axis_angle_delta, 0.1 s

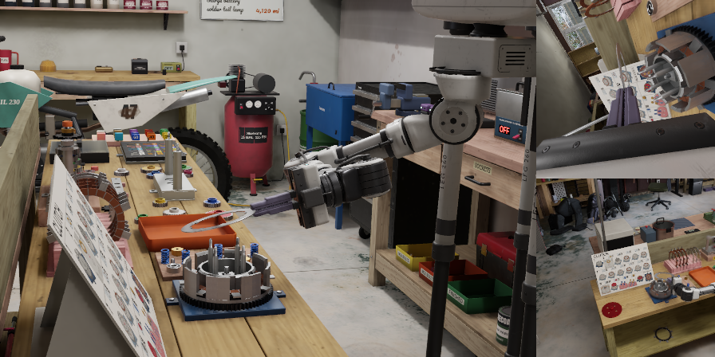R 759 95 158, 95 -20 -23, -20 18 -96, 1. Base. Camera 1329 1306 511, -43 -88 -22, -90 43 2

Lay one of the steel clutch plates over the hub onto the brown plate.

position: -0.2 2.8 -0.7; rotation: -0.95 0.08 0.29 6.8; gripper: 0.0
